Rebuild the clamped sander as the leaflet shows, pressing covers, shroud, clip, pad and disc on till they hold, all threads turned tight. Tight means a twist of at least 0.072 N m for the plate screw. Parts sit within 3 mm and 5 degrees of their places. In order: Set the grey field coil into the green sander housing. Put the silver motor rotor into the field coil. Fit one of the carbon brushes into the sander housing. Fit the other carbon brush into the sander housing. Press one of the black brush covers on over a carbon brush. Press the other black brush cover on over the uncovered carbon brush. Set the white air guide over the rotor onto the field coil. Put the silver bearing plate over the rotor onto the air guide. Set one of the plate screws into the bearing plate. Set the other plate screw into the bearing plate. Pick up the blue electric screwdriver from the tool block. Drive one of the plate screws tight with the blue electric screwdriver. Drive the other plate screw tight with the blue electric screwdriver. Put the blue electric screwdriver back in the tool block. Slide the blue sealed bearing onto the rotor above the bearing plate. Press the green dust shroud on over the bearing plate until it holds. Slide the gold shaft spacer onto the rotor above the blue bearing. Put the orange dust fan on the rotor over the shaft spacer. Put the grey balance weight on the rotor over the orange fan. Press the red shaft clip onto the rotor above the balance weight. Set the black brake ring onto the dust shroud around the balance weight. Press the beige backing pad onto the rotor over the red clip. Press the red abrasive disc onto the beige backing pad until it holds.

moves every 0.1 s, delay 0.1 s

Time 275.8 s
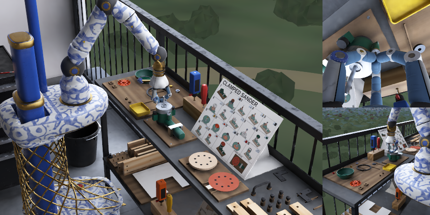C530 R497798781500600500551500586003t500490632i508505632m491505632e439679790

Rt500497500i502501500m498501500
Rt500496500i504503500m497502500
hold
hold
R500499500
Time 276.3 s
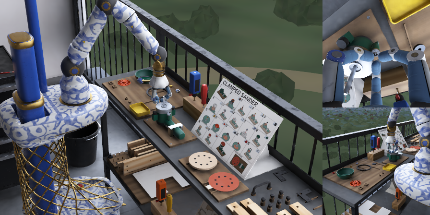C530 R497798781500600500551500586012t500486632i512507632m488507632e439679790

R500494500
R500489500
R500483500
R500481500
R500487500
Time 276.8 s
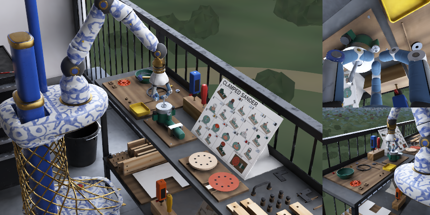C530 R497792781500600500551500586013t500486632i512507632m488507632e437677790

hold
hold
hold
Rt500497503i503501503m497502503
Rt500483512i515508512m485509512
Rt500461517i536520517m464521517
